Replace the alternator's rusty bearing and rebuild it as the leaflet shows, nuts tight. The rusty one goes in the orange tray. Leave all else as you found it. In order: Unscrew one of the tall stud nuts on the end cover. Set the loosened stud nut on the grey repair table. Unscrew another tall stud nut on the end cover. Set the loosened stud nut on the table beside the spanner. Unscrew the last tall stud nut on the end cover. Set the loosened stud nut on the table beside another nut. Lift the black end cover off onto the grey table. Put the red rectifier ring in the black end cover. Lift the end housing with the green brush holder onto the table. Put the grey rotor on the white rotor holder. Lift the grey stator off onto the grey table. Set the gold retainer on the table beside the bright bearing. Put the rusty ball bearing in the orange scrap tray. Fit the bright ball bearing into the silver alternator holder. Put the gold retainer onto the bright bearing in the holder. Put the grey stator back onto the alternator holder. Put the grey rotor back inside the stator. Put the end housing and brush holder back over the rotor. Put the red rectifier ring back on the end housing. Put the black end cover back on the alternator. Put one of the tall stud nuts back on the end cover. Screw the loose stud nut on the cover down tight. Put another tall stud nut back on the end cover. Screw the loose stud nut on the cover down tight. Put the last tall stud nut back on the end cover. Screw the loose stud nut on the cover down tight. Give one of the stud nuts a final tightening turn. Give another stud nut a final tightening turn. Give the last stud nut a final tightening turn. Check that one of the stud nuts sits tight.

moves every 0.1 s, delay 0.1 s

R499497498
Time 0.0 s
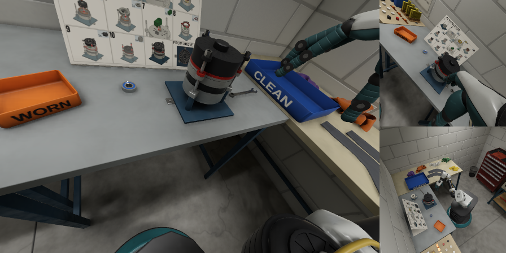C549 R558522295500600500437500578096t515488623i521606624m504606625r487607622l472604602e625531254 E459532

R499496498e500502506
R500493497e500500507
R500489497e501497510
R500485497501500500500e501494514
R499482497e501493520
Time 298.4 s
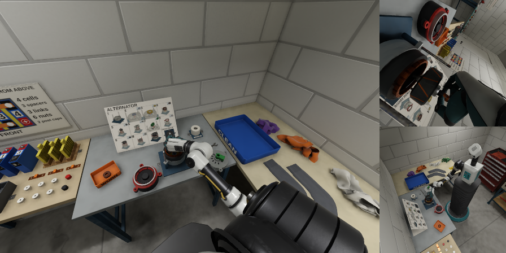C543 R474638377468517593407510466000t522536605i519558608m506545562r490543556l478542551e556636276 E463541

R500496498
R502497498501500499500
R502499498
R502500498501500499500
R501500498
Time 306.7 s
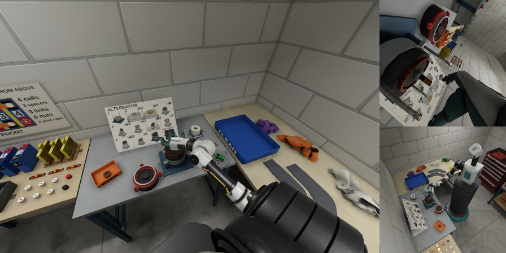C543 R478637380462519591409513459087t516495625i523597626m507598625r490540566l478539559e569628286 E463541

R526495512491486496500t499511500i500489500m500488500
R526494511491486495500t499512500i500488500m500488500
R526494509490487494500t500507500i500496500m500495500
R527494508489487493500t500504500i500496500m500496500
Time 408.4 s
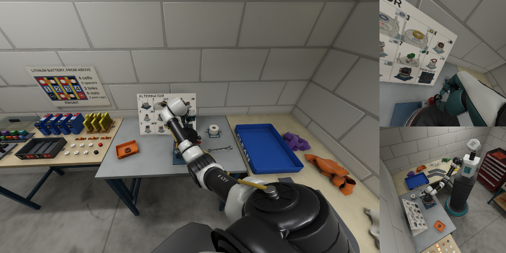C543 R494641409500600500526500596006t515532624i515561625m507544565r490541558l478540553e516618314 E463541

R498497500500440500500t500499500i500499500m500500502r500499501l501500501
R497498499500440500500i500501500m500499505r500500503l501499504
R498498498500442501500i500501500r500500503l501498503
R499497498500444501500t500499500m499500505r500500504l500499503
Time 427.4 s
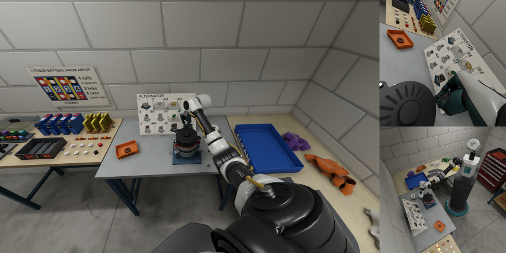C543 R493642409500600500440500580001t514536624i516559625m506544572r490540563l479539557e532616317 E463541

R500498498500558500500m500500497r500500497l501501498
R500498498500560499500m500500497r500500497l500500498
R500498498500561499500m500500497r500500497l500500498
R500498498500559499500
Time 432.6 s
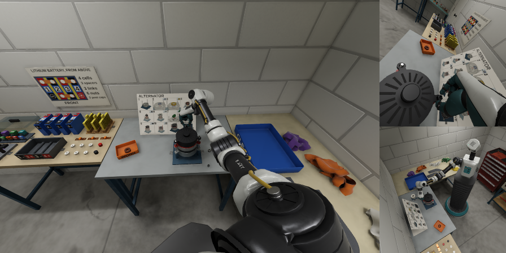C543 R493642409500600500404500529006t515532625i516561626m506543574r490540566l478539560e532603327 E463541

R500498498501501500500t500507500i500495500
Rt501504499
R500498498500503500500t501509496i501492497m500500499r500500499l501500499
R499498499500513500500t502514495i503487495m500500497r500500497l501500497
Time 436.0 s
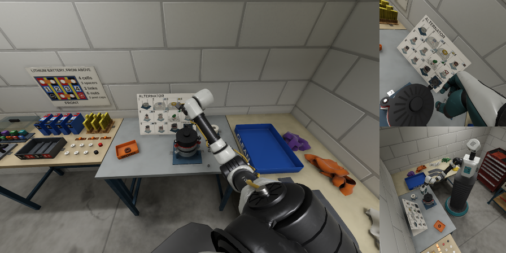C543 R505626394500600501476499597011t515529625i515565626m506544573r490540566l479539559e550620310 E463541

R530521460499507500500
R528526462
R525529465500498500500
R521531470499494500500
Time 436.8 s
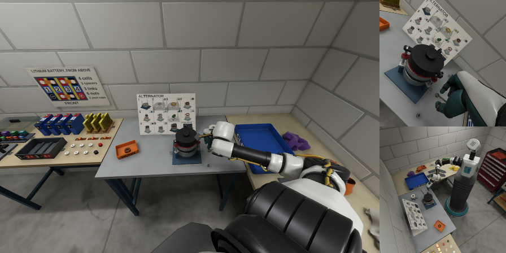C543 R524650369500600501470499596011t515529625i515565626m507544574r490540566l479539559e598590298 E463541

R507542488500481500500
R505539493500482500500
R502536496500485500500
R500529498500490500500
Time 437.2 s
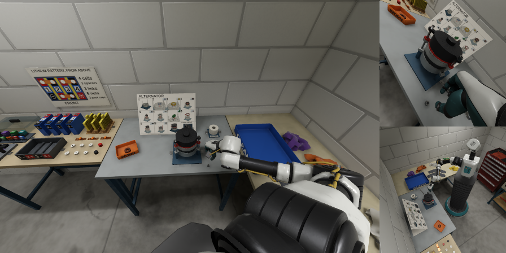C543 R528667365500600500447500585011t515529625i515565626m507544574r490540566l479539559e596601288 E463541

R499521499
R499511500
hold
hold
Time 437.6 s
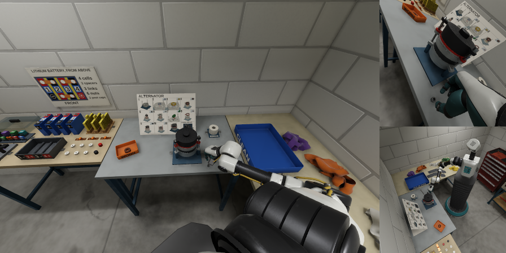C543 R528675364500600500442500582011t515529625i515565626m507544574r490540566l479539559e593609284 E463541

hold
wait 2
R498499501
hold
hold
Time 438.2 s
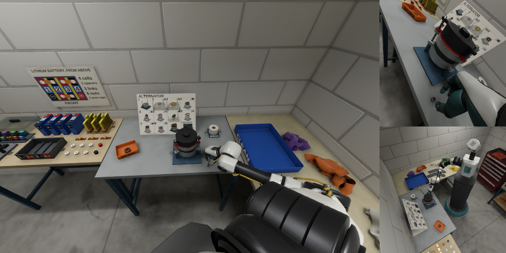C543 R528675365500600500442500582011t515529625i515565626m507544574r490540566l479539559e592609284 E463541

hold
R498508499
R497517499
R497521499
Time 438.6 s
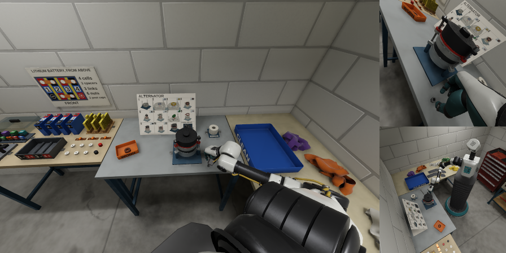C543 R527677364500600500442500582011t515529625i515565626m507544574r490540566l479539559e589613282 E463541

R498517499
R499510499
hold
R499500500
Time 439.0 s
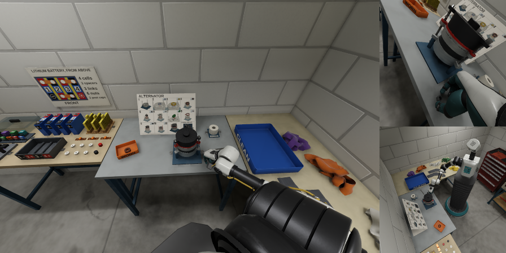C543 R527683364500600500442500582011t515529625i515565626m507544574r490540566l479539559e586618280 E463541

Rt500506500i500494500
hold
Rt500506500i500493500
Rt500505500i501493500
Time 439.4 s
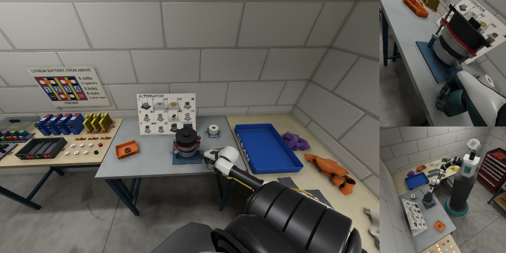C543 R527683364500600500442500582004t515533625i515561626m507544574r490540566l479539559e585618280 E463541

Rt500501499i500497499
Rt501506498i501494498m500500499r500500499
Rt501510496i502490496m500500497r500500497l500500497
Rt501513496i502488496
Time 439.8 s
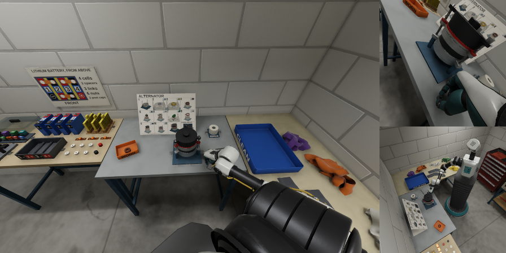C543 R527683364500600500442500582002t515534624i516558626m507544574r490540566l479539559e586618280 E463541

Rm500500497r500500497l501500497
Rm500500497r500500497l501501498
Rm500500497r500500497l501501498
Rm500500497r500500497l500500498
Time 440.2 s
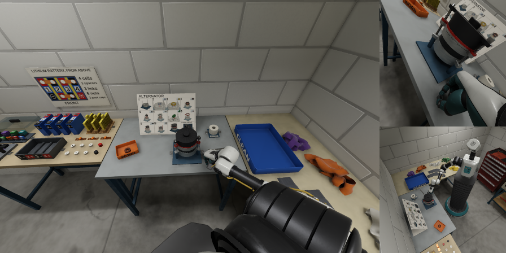C543 R527683364500600500442500582001t515535624i516558626m507544569r490540562l479540555e585618280 E463541

Rm500500497r500500497l500500498
hold
R499493500500501500500m500500497r500501498l500501498
R499482500500502500500
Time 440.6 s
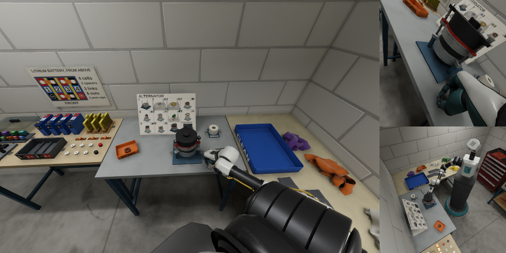C543 R527683364500600500443500582001t515535624i516558626m507544566r490540559l479540553e586617280 E463541

R497469500500504500500
R494457501500505500500t502512497m500501498r499501499l500501499
R488449503
R481447505500498499500
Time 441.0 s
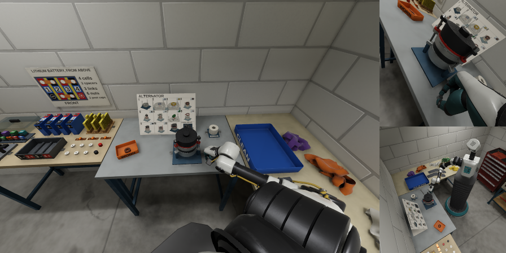C543 R526670365500600500447499585001t515535624i516558626m507545564r490541557l478542552e594606287 E463541

R474450507500492499500r500501499
R470454508500486500500
R470462508500482500500
R472470508500480500500
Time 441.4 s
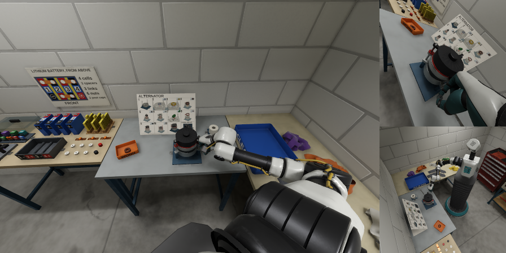C543 R516651367500600501437500577001t515535625i516558626m507545563r490542556l478542551e593597298 E463541

R473476507500479500500
R475480507500480500500
R476483506500480500500
R477485506500480500500
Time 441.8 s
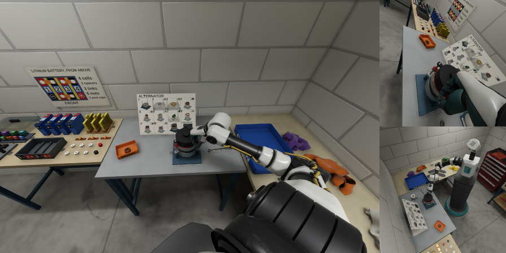C543 R506642370500600501418500557001t515535625i516558626m507545563r490542556l478542551e582606303 E463541

R477487506500480500500
R478488506500480500500
R478489506500479500500
R479490505500480500500
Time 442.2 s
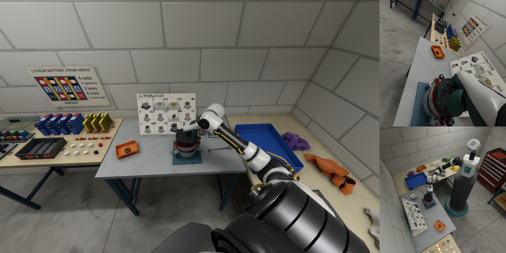C543 R497637373500600500405500531001t515535625i516558626m507545563r490542556l478542551e566614309 E463541

R479491505500480500500
R478492505500480500500
R478494505500480500500
R478495505500480500500
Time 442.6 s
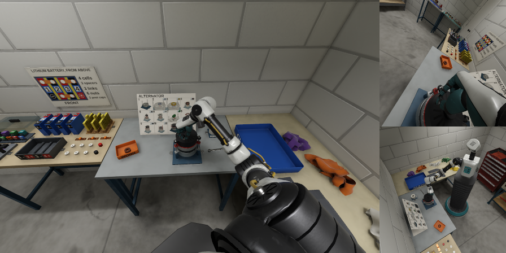C543 R489634375500600500400500503001t515535625i516558626m507545563r490542556l478542551e549616315 E463541

R478498506500480500500
R478502505501481500500
R483506503501484499500
R490508501501488499500
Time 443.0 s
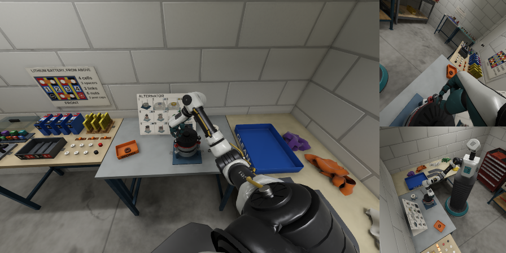C543 R480635378500600500403500476001t515535625i516558626m507545563r490542556l478542551e532614320 E463541

R496507500500493500500
hold
hold
hold
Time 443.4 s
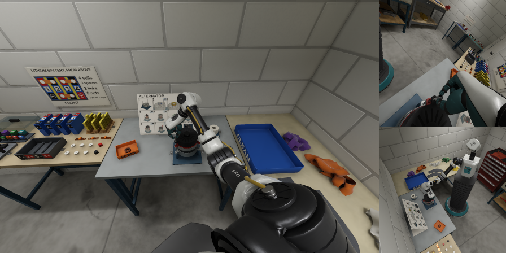C543 R479638378500600500406500467001t515535625i516558626m507545563r490542556l478542551e530613320 E463541

hold
hold
R500498497
hold
hold
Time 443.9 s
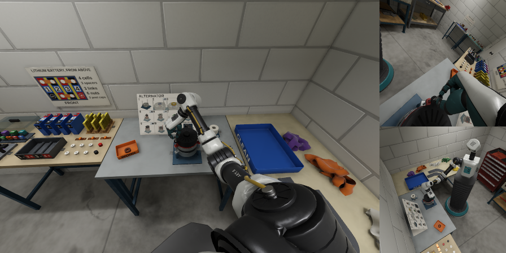C543 R479638378500600500406500467001t515535625i516558626m507545563r490542556l478542551e530613320 E463541

hold
R501500498t501513495i502487495r500501499
R502502498t501514495i502486495
R502504498i503485495
R501505498t502514495
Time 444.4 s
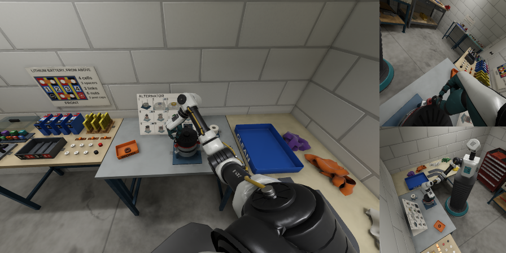C543 R479638378500600500405500467001t515535624i516558626m507545563r490543556l478542551e531614319 E463541

R500505498
R499504498500502500500
R499501499500512500500
R500499499501524500500
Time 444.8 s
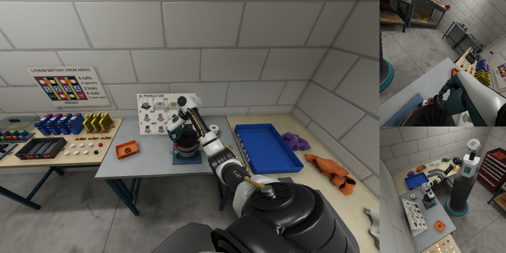C543 R479641378500600500405500470001t515535624i517558626m507545563r490543556l478542551e532615318 E463541

R501500499501540499500
R501500499500552500500
R500500499500558500500
R500499499500558500500
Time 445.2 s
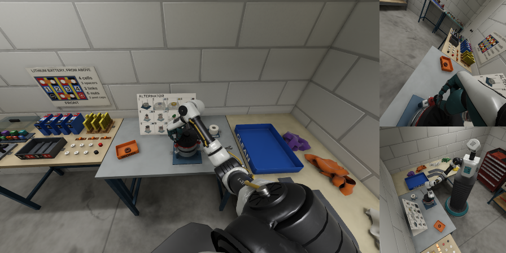C543 R479641378500600500404500527001t515536624i517558626m507545563r490543556l478542551e538624308 E463541

R500499499501557500500
R500500499501556500500
R501500499500557499500
R501500499500557499500
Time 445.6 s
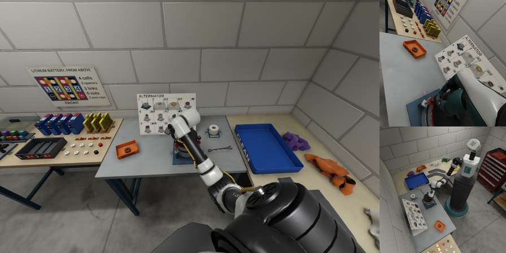C543 R479641378499600500451500587001t515535624i517558626m507545563r490543556l478542551e523632296 E463541

R500500499500558499500
R500500498500559499500t502513496
R500499498500531499500t501507498i500493498
R500499499500487499500t500499500i500501500
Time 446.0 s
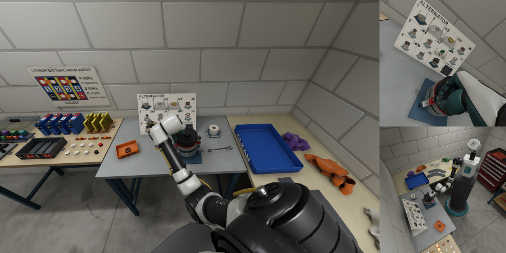C543 R480641378499600500526500597001t515535624i517558626m507545563r490543556l478542551e506630291 E463541

R501499499500454499500t500498500i500502500
R501499499501443499500t500496500i500505500
R500498499501443500500
R498497499500443500500
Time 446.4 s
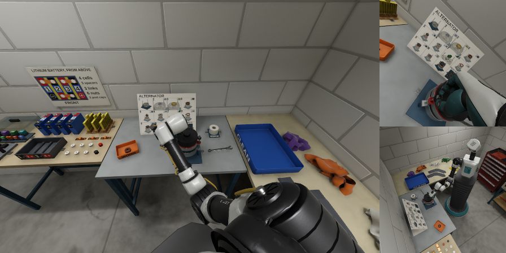C543 R480641378501600500469500595007t515531624i517561626m507545563r490543556l478542551e522632295 E463541

R497496498500444501500t500501500i499501500m500499505r500498503l500500502
R497496498500443501500t500501500m500498507r500498506l500498505
R498497498500442501500i499500499m500497505r500499505l500499503
R499497499500440501500m500498504r500500503l501498505
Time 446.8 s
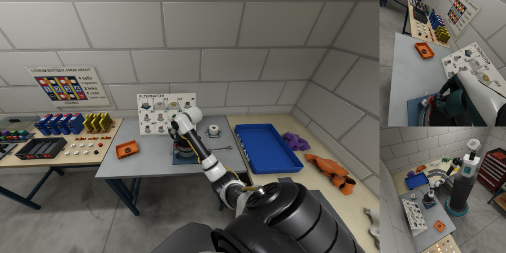C543 R479641378501600500411501546007t515531624i516563626m507543568r490541560l478541554e537624308 E463541

R499496499500443501500t500505500i500494500m499501505r500500505l501499505
R498496499500454501500i500496500
R498496498499470501500t500505500i500495500
R499497498499497501500t500502499i500496499
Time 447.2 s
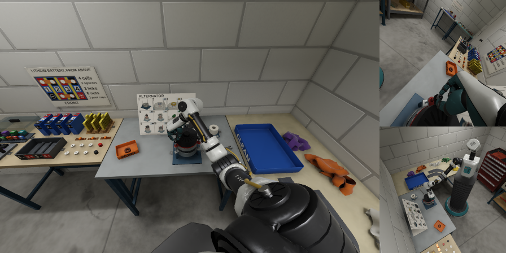C543 R479641378501600501403501477003t515534625i516560626m506543573r490541565l479539560e531615318 E463541

R500498498500522500500t500508497i501492497m500500499r500500499l500500499
R501498498501542500500t501514495i502488496m500500497r500500497l500500497
R501498499501553500500t502516495i502487495l501500497
R501498499500557500500m500500497r500500497
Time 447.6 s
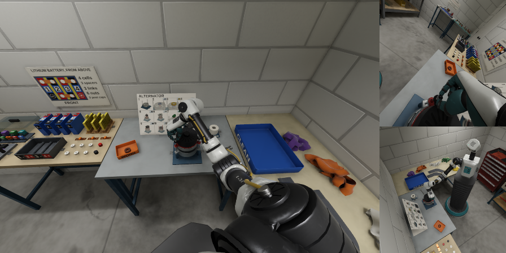C543 R479641378501600500401501512001t514535624i516558625m506544572r490541564l479539558e538622310 E463541

R500498499500558500500i502486495m500500497r500500497l501501498
R500498499501556500500t502513496m500500497l500500498
R500498499501556500500m500500497r500500497l500500498
R500498499501556500500m500500497l500500498
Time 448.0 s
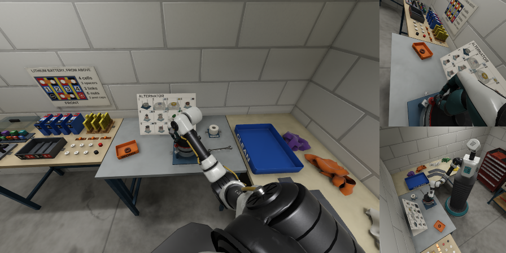C543 R479641378500600500439500579001t515535624i516558625m506544569r490541560l479540555e527631297 E463541

R500498498500557499500m500500497r500501497l500501498
R500498498500558499500
R500498498500556499500t501512496i502489496m500500498l500500498
R500497498500522499500t501505499i501495499m500500499r500499500l500499500
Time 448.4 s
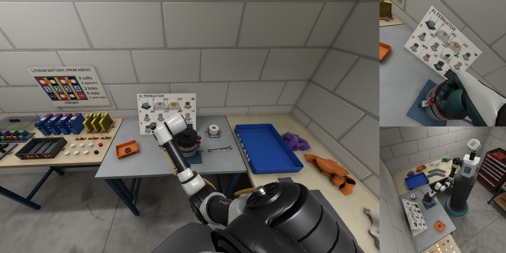C543 R480641378499600500514500599001t515535624i516558625m506544566r490541558l479541553e507630291 E463541

R500498499500478499500t500499500i500501500m500500501r500499501l500500501
R501498500500450499500t500497500i499503500
R500498499500443499500t499497500i499504500
R498498499500442500500
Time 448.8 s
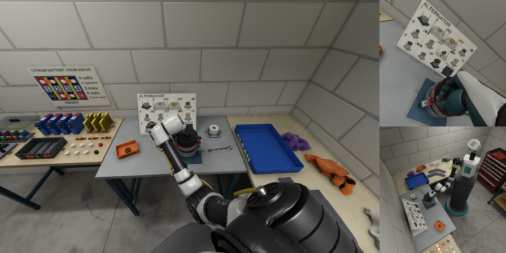C543 R480641378500600500485500599005t516532625i516560625m506544566r491540558l478540554e518632294 E463541

R497498498500443501500i500502500m500500501r500500501l500499501
R497498498500443501500m500500502r500500502l501499502
R498498498500443501500m500501503l501499504
R499498498500442501500m500500502r499501504
